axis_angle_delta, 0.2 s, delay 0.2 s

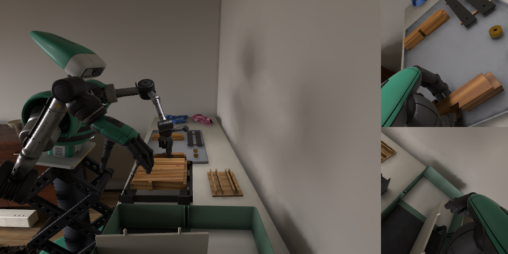R 401 -524 297, -1 0 -100, 100 -2 -1, 96, tips 15 -12 123, 21 106 124, 4 106 125, -13 107 122, -28 104 102. L 473 103 45, 0 -1 -100, 8 -100 1, 24, tips 15 -27 124, 24 -66 125, 6 -66 125, -10 -40 60, -21 -40 54. Base. Camera 541 -1058 566, 4 95 -30, 100 -4 0

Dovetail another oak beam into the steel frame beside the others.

right position: 0.0 0.0 0.0; thumb: 0.0 0.0 0.0; index: 0.0 0.0 0.0; ring: 0.0 0.0 0.0
left position: -0.1 -0.8 5.1; rotation: 0.00 0.00 -1.00 4.0; gripper: 0.9; thumb: 0.3 -2.7 -1.0; index: -0.2 1.4 -0.5; middle: -0.1 1.5 -0.6; ring: 0.0 -0.1 -0.3; little: 0.0 -0.1 -0.2
base: 0.0 0.0 0.0
